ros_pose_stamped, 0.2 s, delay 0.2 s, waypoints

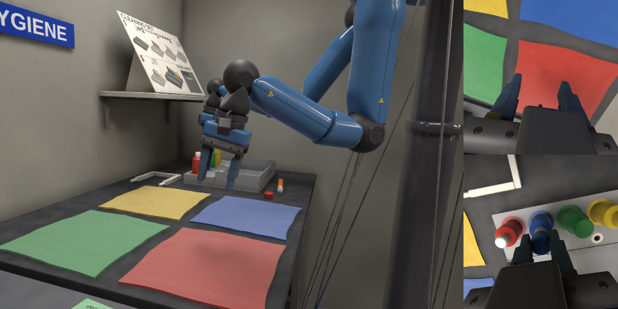R 615 -138 143, 17 0 -99, 0 -100 0, 28. L 378 375 143, 21 0 -98, -98 -1 -21, 56. Base. Camera 149 1000 312, 29 -94 -17, -95 -31 4
right_pose: {position: {x: 0.6146, y: -0.1381, z: 0.1435}, orientation: {x: 0.997, y: -0.002, z: 0.083, w: 0.001}}
right_gripper: {position: 0.0281}
left_pose: {position: {x: 0.3782, y: 0.3752, z: 0.1430}, orientation: {x: -0.705, y: 0.701, z: -0.075, w: 0.075}}
left_gripper: {position: 0.0560}
base: {forward: 0.0000, left: 0.0000, turn_left: 0.000}

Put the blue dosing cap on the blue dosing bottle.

right_pose: {position: {x: 0.6160, y: -0.1370, z: 0.1423}, orientation: {x: 0.996, y: -0.002, z: 0.087, w: 0.001}}
right_gripper: {position: 0.0003}
left_pose: {position: {x: 0.3781, y: 0.3752, z: 0.1432}, orientation: {x: -0.708, y: 0.698, z: -0.074, w: 0.074}}
base: {forward: 0.0001, left: 0.0000, turn_left: 0.000}
